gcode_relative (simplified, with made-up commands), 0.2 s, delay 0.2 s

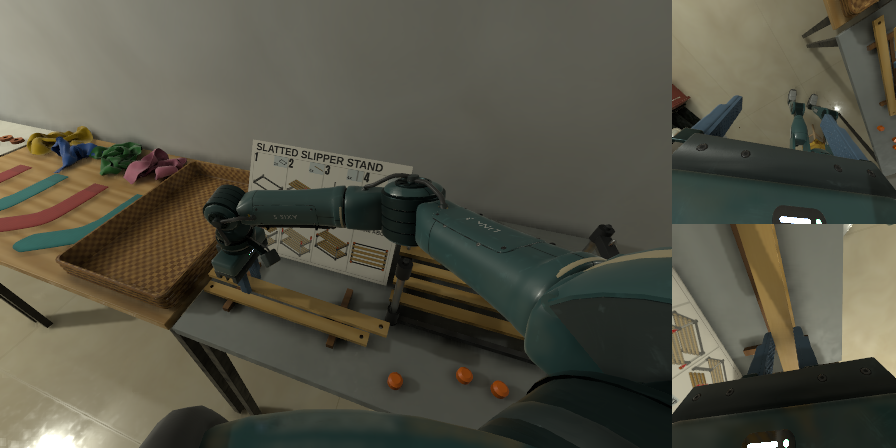R 524 -30 896, 1 1 -100, -70 72 0, 27. L 400 319 1144, 0 0 -100, 0 -100 0, 110. Base. Camera 105 -36 1406, 67 -32 -67, -43 -90 0

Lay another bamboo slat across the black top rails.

T1 G91 G1 X-21.3 Y-26.9 Z34.3 A-0.1 B0.2 C-0.8 S16.0
